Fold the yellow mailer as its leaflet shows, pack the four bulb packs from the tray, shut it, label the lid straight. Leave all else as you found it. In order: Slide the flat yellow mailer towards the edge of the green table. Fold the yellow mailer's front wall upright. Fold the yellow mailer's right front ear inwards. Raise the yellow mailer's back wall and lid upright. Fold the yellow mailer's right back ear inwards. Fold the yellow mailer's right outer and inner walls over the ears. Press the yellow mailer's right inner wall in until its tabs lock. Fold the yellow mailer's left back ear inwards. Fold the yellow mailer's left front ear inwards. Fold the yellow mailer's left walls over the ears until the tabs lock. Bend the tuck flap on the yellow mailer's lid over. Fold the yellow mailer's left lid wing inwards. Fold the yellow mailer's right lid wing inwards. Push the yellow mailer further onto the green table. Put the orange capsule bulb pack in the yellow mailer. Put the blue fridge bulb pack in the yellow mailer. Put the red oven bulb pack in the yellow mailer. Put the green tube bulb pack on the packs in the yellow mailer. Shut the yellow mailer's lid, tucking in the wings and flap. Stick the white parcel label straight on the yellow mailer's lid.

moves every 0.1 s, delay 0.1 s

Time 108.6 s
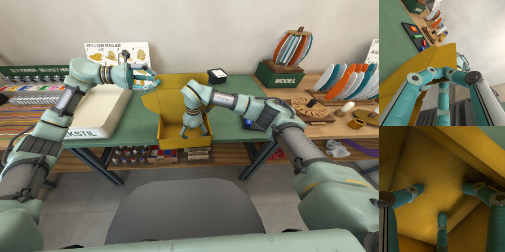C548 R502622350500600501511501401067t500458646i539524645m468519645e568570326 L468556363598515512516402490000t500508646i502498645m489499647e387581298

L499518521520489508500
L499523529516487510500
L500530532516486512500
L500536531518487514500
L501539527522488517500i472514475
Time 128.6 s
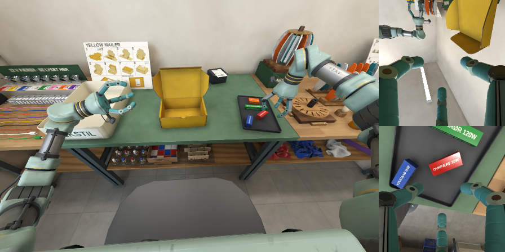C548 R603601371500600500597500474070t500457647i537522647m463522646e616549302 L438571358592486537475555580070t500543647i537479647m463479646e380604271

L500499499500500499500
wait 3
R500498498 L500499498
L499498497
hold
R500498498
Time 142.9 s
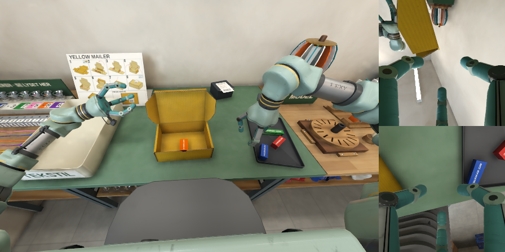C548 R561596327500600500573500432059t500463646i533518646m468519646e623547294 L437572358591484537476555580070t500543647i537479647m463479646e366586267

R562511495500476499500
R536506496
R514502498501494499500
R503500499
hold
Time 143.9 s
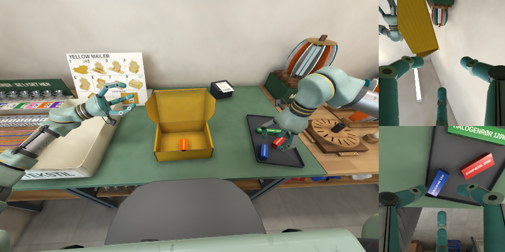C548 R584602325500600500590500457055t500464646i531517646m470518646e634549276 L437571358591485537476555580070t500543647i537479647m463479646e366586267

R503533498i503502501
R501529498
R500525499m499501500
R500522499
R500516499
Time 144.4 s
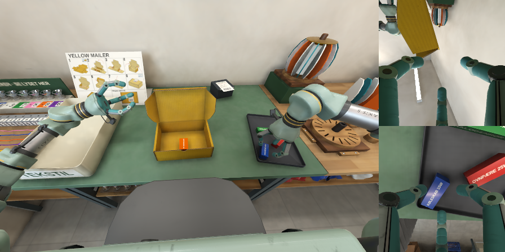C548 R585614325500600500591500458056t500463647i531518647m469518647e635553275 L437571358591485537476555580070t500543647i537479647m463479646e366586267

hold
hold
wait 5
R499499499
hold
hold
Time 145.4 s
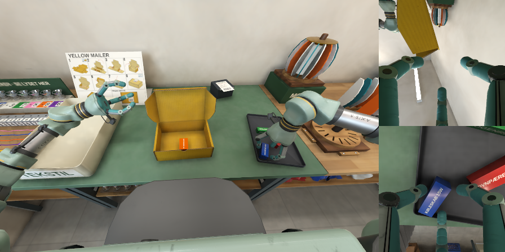C548 R585619325500600500591500458057t500463647i531518647m469518647e635555275 L437571358591485537476555580070t500543647i537479647m463479646e366586267

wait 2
Rt500509500i492496500m508495500
Rt500513500i489494500m511494500
Rt500513500i489494500m511494500
Rt500513500i489493500m511493500
Rt500503498i497497498m502498498
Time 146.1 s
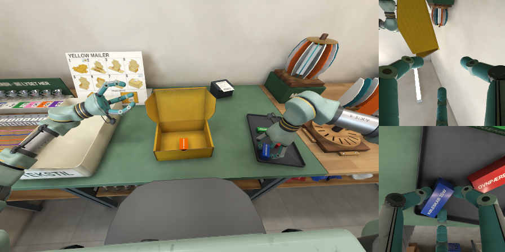C548 R585619325500600500591500458038t500473647i523514647m477514647e635555275 L437571358591484537476555580070t500543647i537479647m463479646e366586267

Rt500506496i495495496m505495496
Rt500509495i491492494m508492494
Rt500510496
Ri492494496m508494496
hold
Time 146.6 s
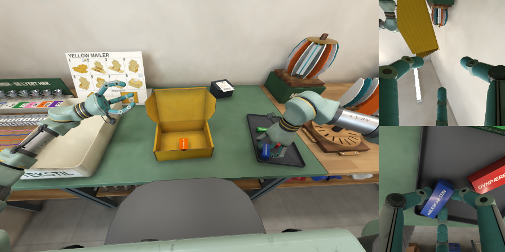C548 R585619325500600500591500458032t500474647i518513645m481513645e634555275 L437571358591485537476555580070t500543647i537479647m463479646e366586267

Ri497495497m505494497
hold
Ri499494499m502494499
hold
R500496499m501493498
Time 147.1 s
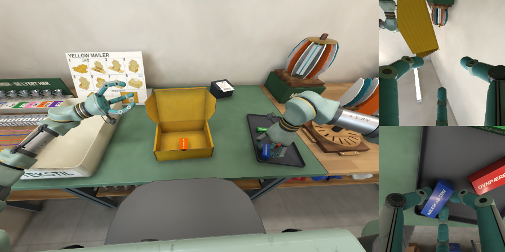C548 R585619325500600500591500458028t500474647i515512644m484513644e635555275 L437571358591485537476555580070t500543647i537479647m463479646e366586267

R500486499
R499472500
R493454501500498500500i499493499m501493499
R483443501500496500500
R461443501500491500500
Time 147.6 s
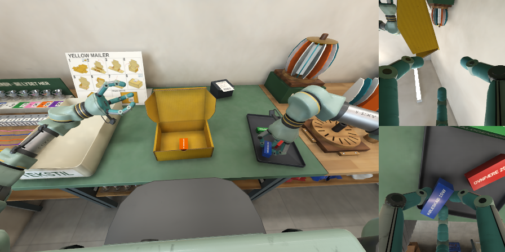C548 R584613325500600500591500458028t500473647i515512644m484512644e634553275 L437571358591485537476555580070t500543647i537479647m463479646e366586267

R441452500500487500500
R425464498500484500500i500493498m501492498
R417474495500482500500
R413483492500481500500
R411490490500480500500i497495498m504495498
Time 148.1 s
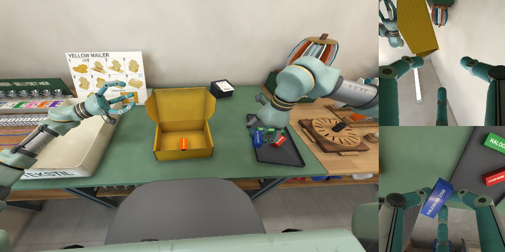C548 R563595325500600500596500474028t500473647i516512644m484512644e624546292 L437571358591485537476555580070t500543647i537479647m463479646e366586267

R410496491499481500500
R411499495500482500500
R413502503500485500500
R417506511500488501500
R429514519500491501500
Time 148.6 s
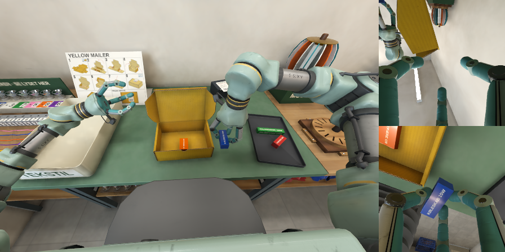C548 R529593324501600500600499498028t500473647i515512644m484512644e597543316 L437571358591484537476555580070t500543647i537479647m463479646e366586267

R444524524500493501500
R466537527
R483546527
R495549522
R500545515
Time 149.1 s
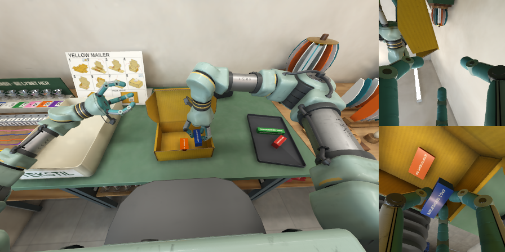C548 R508603333501600499600499508028t500473647i515512644m484512644e577548325 L438571358591484537477555580070t500543647i537479647m463479646e367586267

R501537507
R501528503
R501517500
Rm503493498
hold
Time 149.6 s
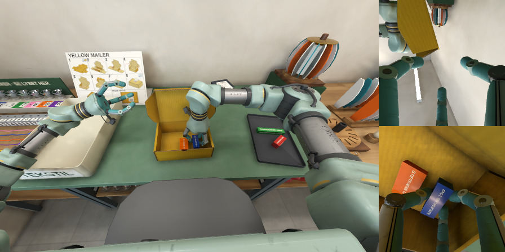C548 R507618337500600500600500508028t500473647i515512644m484512644e576557325 L437571357591484537476555580070t500543647i537479647m463479646e367586267

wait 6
Rt500505498i499497499m501496499
R502499499t500499500i499500500m501500500
Rt500499500i501501500m499501500
Rt500498500i503501500m497501500
Rt500497500i504502500m496502500
Rt500493500i509504501m490504501
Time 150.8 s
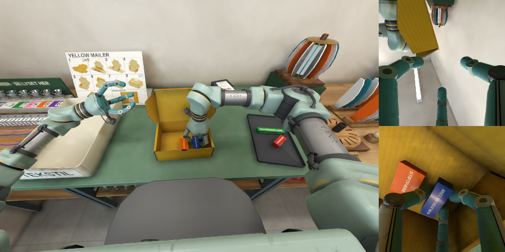C548 R508619337500600500600500508031t500471647i516513644m484513645e577558325 L437571357591484537476555580070t500543647i537479647m463479646e367586267

Ri510504502m490504502
Rt500498499i509503502m491503501
Rm495501501
Ri504500501
R501490499
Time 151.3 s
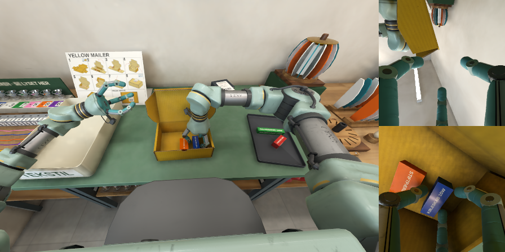C548 R508619337500600500600500508051t500465647i527517646m472517646e577558325 L437571357591484537476555580070t500543647i537479647m463479646e367586267

R501475498m499500500
R501455490
R501438478
R512435467500504500500e511465496
R531444462500511500500
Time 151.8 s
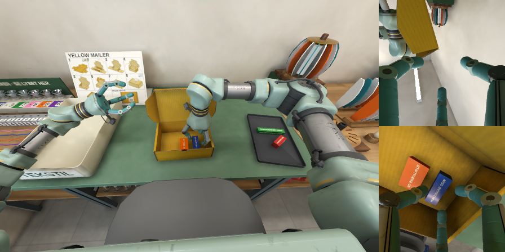C548 R507608335500600500600500508052t500466646i529517647m471517646e577551325 L437571357591484537477555580070t500543647i537479647m463479646e367586267

R554461465500518500500
R573477472500523500500
R585488482499527500500
R591494493499528500500
R592496505499529500500
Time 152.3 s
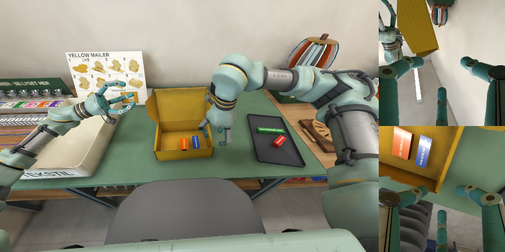C548 R527593323500600501599500486052t500466646i529517647m471517646e596544317 L438571358591484537477555580070t500543647i537479647m463479646e367586267

R593498515500529499500
R593500522500529499500
R594504524500528499500
R594508523500527500500
R595512520500525500500
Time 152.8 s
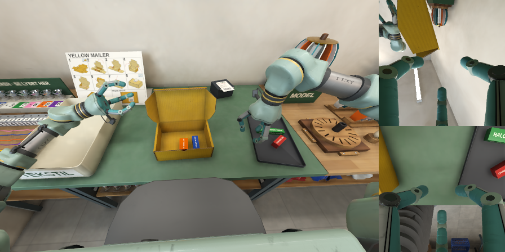C548 R562593328500600500586500449052t500466646i529517647m471517646e623544294 L437571358591484537476555580070t500543647i537479647m463479646e366586267

R595516517500523499500
R594519513500522499500
R579518509500518499500
R552512504
R525505501501505499500
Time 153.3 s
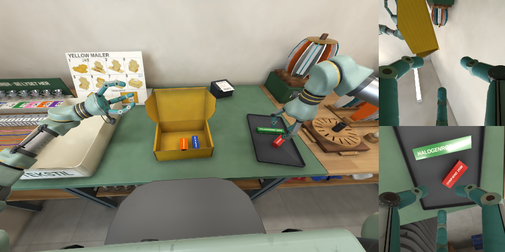C548 R598599335499600499566500425052t500466646i529517647m471517646e634548275 L437571358591485537476555580070t500543647i537479647m463479646e366586267

R507500500
hold
hold
hold
hold
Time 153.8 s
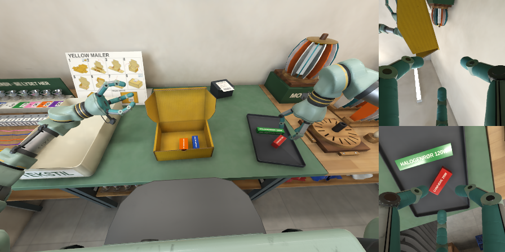C548 R605601336500600500562500422052t500466646i529517647m471517646e636548273 L437571358591485537476555580070t500543647i537479647m463479646e366586267

R499499499
R498499500
hold
hold
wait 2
R500510498500501500500t500498500i502501500m498501500
